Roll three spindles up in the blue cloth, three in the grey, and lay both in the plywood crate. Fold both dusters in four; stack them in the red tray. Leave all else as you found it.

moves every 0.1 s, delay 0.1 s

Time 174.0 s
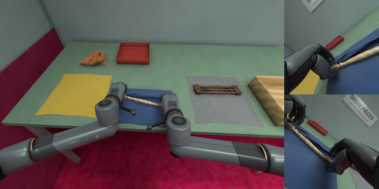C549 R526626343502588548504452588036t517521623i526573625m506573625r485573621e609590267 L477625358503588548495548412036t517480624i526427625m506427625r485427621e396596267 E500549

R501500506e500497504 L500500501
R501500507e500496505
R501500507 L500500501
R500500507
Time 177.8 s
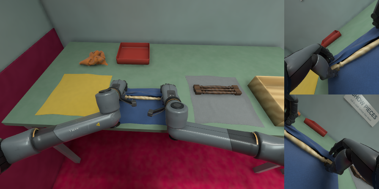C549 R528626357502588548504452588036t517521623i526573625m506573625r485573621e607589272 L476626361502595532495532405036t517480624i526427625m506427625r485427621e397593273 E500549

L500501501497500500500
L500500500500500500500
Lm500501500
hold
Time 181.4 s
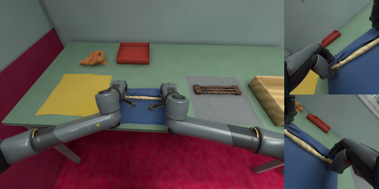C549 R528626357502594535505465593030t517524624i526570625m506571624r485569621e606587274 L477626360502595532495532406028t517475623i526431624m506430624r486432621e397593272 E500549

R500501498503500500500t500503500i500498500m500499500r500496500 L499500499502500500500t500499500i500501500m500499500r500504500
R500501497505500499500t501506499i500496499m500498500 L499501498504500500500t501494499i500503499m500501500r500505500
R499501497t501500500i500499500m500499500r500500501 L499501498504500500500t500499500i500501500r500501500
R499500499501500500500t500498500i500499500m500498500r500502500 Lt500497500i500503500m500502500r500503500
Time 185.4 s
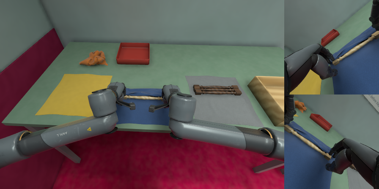C549 R528619344501597523505477597030t517523623i526570625m506570624r485570621e610584273 L476619346501597523495523403030t517477624i526430625m506429624r485430621e394591270 E500549

R500502477490500500500 L499502479490500500500
R500503477491500500500 L499503479491500501500
R501503479492500500500 L500503482492500501500
R501503482493500500500e503498498 L500503485493500500500
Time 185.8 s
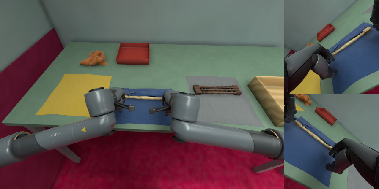C549 R528620333501600508505492600030t517523623i526570625m506570624r485570621e611584271 L476620337501600509495509400030t517477624i526430625m506429624r485430621e393590269 E500549

R500503487495500500500e502497500 L500502489495500500500
R499501492497500500500 L500501493497500501500
R500500497 L499501497
hold
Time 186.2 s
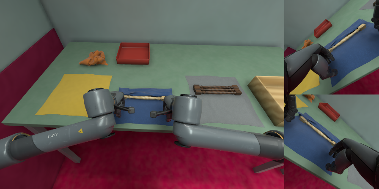C549 R528621327501600500505500600030t517523623i526570625m506570624r485570621e612583271 L476621331500600501495501400030t517477624i526430625m506429624r485430621e393591269 E500549

R500500500 L500500500
hold
Rt500497500i500503500m500503500r500503500 Lt500502500i500498500m500499500r500498500
R500499502499500500500t500491500i501508500m500509500r499508500 L500499502499500500500t500507500i501492500m500493500r499493500
R500497506498500501500t500487500i501513500m500513500r499513500 L501497505498500500500t500513500i501487500m500488500r499488500
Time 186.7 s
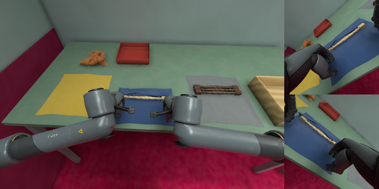C549 R528621327501600500505500600033t517522623i526572625m506572624r485572621e612583270 L476621331500600500495500400032t517478624i526429625m506429624r485428621e393591269 E500549

R500495511496500501500t500489500 L501495510496500500500t500512500i501489500m500489500r499489500e503495511
R501493516495500500500 L500493514495500500500m500493500
R501491520494500500500 L500491517494500500500t500503500
R501490522493500500500 L501490520493500500500
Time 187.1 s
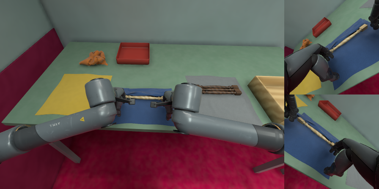C549 R528618332500600494505506600057t517510623i527583625m506584624r484584621e610582273 L476618336500600494495494400057t517490624i527417625m506417624r484416621e394589273 E500549

R501490523493500501500 L501490521492500500500
R501491523493500501500 L500491520492500500500
R501493523492500500500 L501493520492501500500
R500495523492500500500 L501496520492501501500
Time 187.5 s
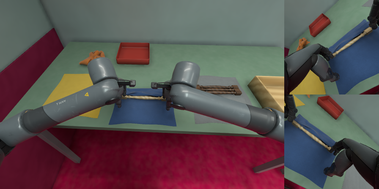C549 R528614342499598482505518598058t517509623i527584625m506584624r484584621e607580280 L476614344500598482495482402058t517491624i527417625m506416625r484416621e399586281 E500549

R500499524492500501500 L501499520492500501500
R501503523492500501500 L501502519493500500500
R501505521493500500500 L500504518493500500500
R501506519495500500500 L500506515494500500500
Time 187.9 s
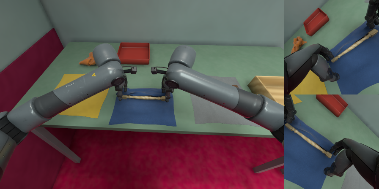C549 R528614351498595469505531595058t517509623i527584625m506584624r484584621e601578287 L476614353499595470495470405058t517491624i527417625m506416625r484416621e405584288 E500549

R500507514496500500500 L500508511496500500500
R500508508497500500500 L500508506498500500500
R500507504 L500507503499500500500
R500506501 L500506501
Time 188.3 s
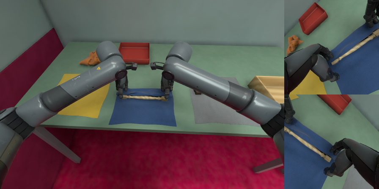C549 R529618356498593463505537593058t517509623i527584625m506584624r484584621e596578291 L476618357499593464495464407058t517491624i527417625m506416625r484416621e409583291 E500549

R500505500 L500504500
L500503499
R500501499
L500500500
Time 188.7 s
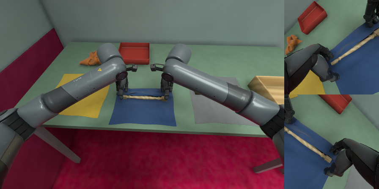C549 R529619357498593464505536593058t517509623i527584625m506584624r484584621e596579291 L477619357499593464495464407058t517491624i527417625m506416625r484416621e409584291 E500549

hold
R500500500
hold
L500501500
hold
L500502499
